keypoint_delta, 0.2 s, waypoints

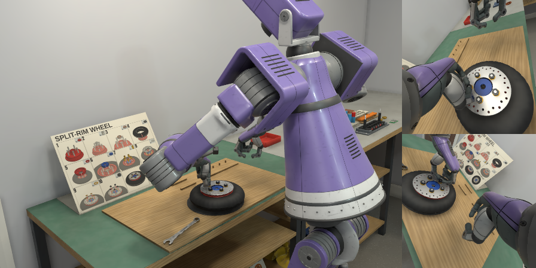R 156 588 1476, 1 100 0, -96 1 27, 9, tips 17 30 106, 18 64 108, 6 43 74, -10 40 66. L -4 643 1365, 13 99 -7, -13 -6 -99, 1, tips 17 -34 105, 18 -58 108, 6 -43 69, -10 -40 61. Base. Camera 709, -1 31 95, 100 5 0

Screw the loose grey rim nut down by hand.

R500500500505500499496500501t500501500i500500500m500500499r500500499 L500501499495501508506499495t501492497i502509495m500500497r500500497 B500500500
